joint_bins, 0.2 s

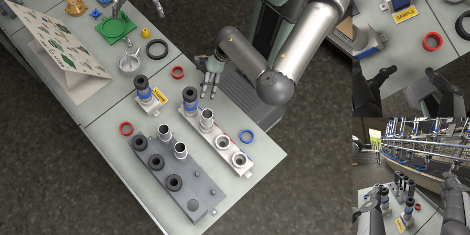R joints 4 29 22 137 -67 -2 143, 499 -151 398, 62 78 -7, 77 -60 21, 126, tips 0 -75 145, 23 74 147, 0 74 147, -23 74 147. L joints 82 21 -120 129 -55 -52 -116, 377 21 59, 40 -25 -88, -53 -85 0, 62, tips 0 41 145, 23 -103 129, 0 -39 147, -23 -102 129. Torso joints 830. Base. Camera 833 502 1256, -20 -32 -93, -76 65 -6

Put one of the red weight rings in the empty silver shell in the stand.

128 128 128 128 128 128 128 255 128 128 128 128 128 128 128 128 128 128 128 128 126 107 137 105 129 143 117 126 128 128 128 128 128 128 128 128 128 128 128 128 128 128 128 128
